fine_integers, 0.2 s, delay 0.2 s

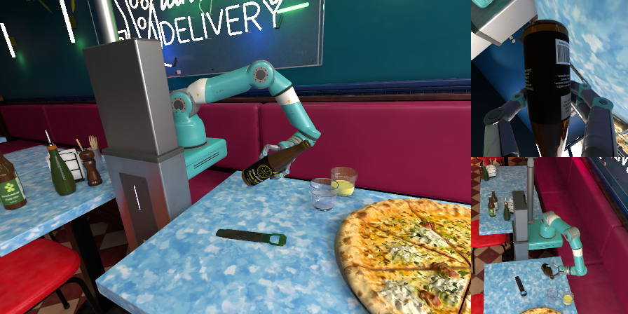R 1 -351 102, -94 28 -21, 2 -57 -82, 52, tips 0 -35 122, 10 32 123, -10 31 123. Camera -620 -614 381, 80 49 -34, 49 -87 -8
106,-35090,10207,-18659,-6912,12877,5188,0,-3494,12177,967,3199,12282,-967,3069,12317

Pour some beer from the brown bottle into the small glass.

-1233,-35781,9432,-16820,-8705,12296,3700,0,312,10807,967,96,11386,-967,-39,11325
